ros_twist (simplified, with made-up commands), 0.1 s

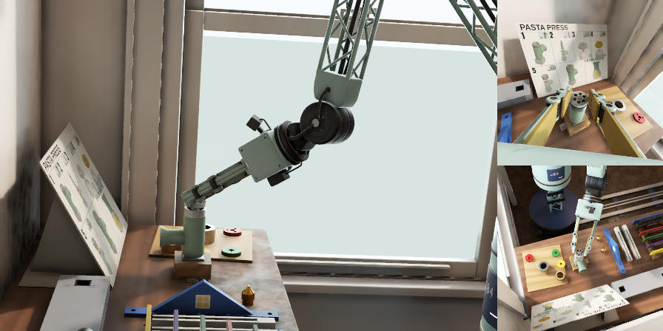R 802 -57 185, 70 -43 -57, -53 -85 0, 46. Camera 887 1665 674, -10 -97 -24, -99 9 7

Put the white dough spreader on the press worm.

twist: {linear: {x: 0.004, y: 0.002, z: -0.020}, angular: {x: 0.00, y: 0.00, z: 0.00}}
gripper: {position: 0.036}
